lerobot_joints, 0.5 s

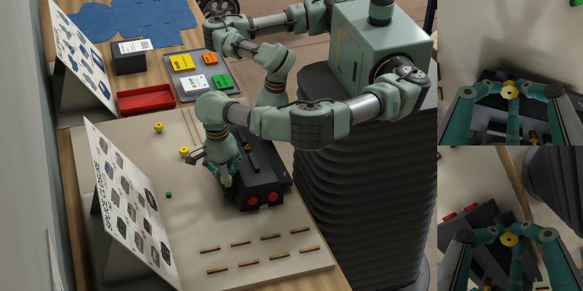R joints 84 11 -83 129 -141 127 126, 335 0 98, 11 0 -99, -58 81 -7, 20, tips 0 -18 145, 15 0 143, -8 20 144. L joints 104 30 -111 93 -101 95 -12, 507 161 99, -11 0 -99, 75 -65 -8, 22, tips 0 17 145, 13 -13 145, -20 -4 146. Torso joints 322. Base. Camera 844 1470 1291, -19 -76 -62, -97 26 -2
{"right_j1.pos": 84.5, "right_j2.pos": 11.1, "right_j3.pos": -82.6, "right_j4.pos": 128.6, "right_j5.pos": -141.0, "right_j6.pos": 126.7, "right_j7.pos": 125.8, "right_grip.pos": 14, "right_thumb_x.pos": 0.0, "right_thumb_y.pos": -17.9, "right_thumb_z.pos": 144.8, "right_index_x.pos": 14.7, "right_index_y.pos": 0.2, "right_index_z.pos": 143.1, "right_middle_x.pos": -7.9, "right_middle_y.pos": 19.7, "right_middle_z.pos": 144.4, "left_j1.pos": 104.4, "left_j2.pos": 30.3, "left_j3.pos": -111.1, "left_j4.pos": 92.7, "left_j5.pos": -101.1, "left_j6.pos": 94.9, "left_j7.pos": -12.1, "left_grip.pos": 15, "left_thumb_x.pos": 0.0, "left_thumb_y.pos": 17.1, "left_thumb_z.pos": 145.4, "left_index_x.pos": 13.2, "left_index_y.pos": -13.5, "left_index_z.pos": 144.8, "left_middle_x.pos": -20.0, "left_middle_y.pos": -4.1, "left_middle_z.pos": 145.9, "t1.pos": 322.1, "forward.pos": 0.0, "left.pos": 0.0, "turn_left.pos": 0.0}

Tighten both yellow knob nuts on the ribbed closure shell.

{"right_j1.pos": 84.6, "right_j2.pos": 11.0, "right_j3.pos": -82.6, "right_j4.pos": 128.4, "right_j5.pos": -141.3, "right_j6.pos": 126.7, "right_j7.pos": 126.1, "right_grip.pos": 4, "right_thumb_x.pos": 2.0, "right_thumb_y.pos": 1.8, "right_thumb_z.pos": 133.5, "right_index_x.pos": -12.3, "right_index_y.pos": 10.1, "right_index_z.pos": 131.1, "right_middle_x.pos": 2.0, "right_middle_y.pos": -18.4, "right_middle_z.pos": 126.8, "left_j1.pos": 106.1, "left_j2.pos": 29.6, "left_j3.pos": -113.9, "left_j4.pos": 92.5, "left_j5.pos": -98.4, "left_j6.pos": 92.7, "left_j7.pos": -76.0, "left_grip.pos": 5, "left_thumb_x.pos": 0.0, "left_thumb_y.pos": -0.5, "left_thumb_z.pos": 135.9, "left_index_x.pos": -1.1, "left_index_y.pos": 9.9, "left_index_z.pos": 131.8, "left_middle_x.pos": 10.7, "left_middle_y.pos": -3.5, "left_middle_z.pos": 130.9, "t1.pos": 322.2, "forward.pos": 0.1, "left.pos": 0.1, "turn_left.pos": 0.0}
